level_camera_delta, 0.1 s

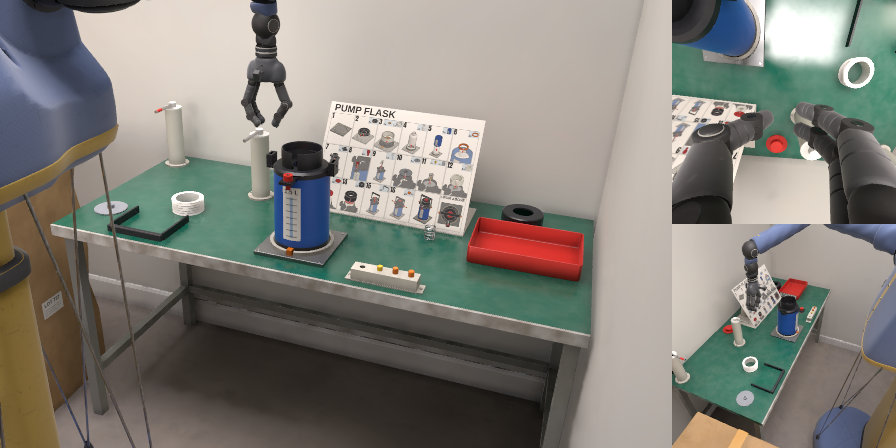R -183 550 1842, -1 100 0, -95 0 31, 27, tips 0 -26 176, 15 24 178, -15 24 178. Base. Camera 846, 1 43 90, 100 -2 0

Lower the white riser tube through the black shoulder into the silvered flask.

R486511551501501500501t500500500i500500500m500500500 B500500500
